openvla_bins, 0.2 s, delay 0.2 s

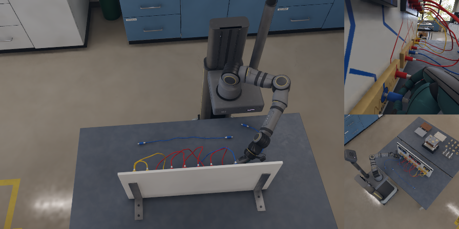R 332 312 1577, 2 97 25, -100 1 4, 3, tips 14 26 91, 16 46 92, 5 38 53. Base. Camera 1574, -3 -54 -84

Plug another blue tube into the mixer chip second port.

129 130 126 124 133 132 0 129 137 119 130 122 118 128 128 129 128 128 128
